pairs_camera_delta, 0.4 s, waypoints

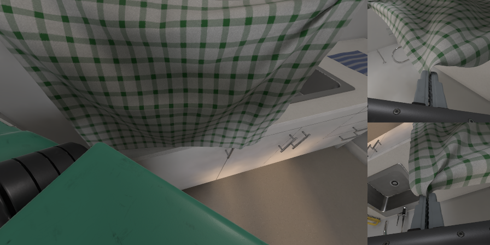R 238 -212 193, 0 26 96, -100 1 -1, 3. L -304 -207 191, 76 6 64, -62 35 71, 3. Camera 1383, 0 -64 -77

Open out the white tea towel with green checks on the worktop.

R: position x=+0 y=+0 z=+0 grip=+1 | L: position x=+0 y=+0 z=+0 grip=+1
